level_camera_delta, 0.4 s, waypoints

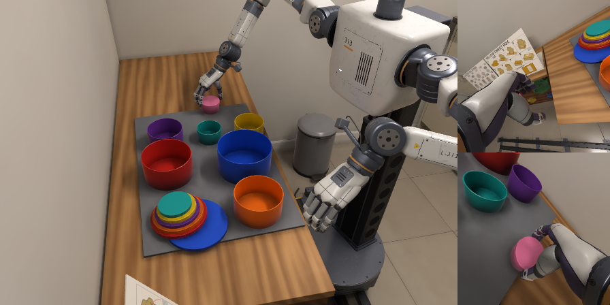R -90 872 1391, -2 100 -2, -88 -2 -47, 84, tips 15 -3 125, 24 96 125, 6 97 125, -10 43 56, -22 42 51. L 212 662 569, 0 100 0, 89 0 47, 62, tips 15 -8 124, 21 -85 126, 4 -85 125, -12 -87 121, -27 -88 109. Base. Camera 935, -1 64 77, 100 1 0

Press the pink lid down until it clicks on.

R500491500501500499511t500498500i500502500m500503500r500497509l501498507 L500500500500500500501t500500500i500500500m500500500r500500500l500500500 B500501500
